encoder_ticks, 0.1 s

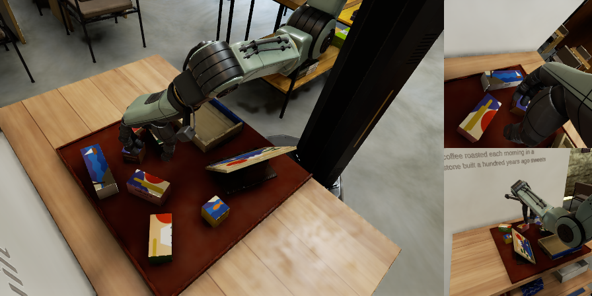R joints -34 27 78 -34 -88 63, 657 256 107, 0 0 -100, 84 -55 0, 48, tips 19 23 149, 31 90 150, 8 90 150, -13 48 80. Torso joints 670. Base. Camera 667 674 591, -26 -61 -75, -96 28 10
1666,2354,2931,1663,1042,2763,48,19,23,149,31,90,150,8,90,150,-13,48,80,670,0,0,2048

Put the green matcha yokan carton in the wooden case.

1625,2390,2868,1678,1099,2736,49,20,22,149,31,90,150,8,90,150,-13,48,80,670,0,0,2048
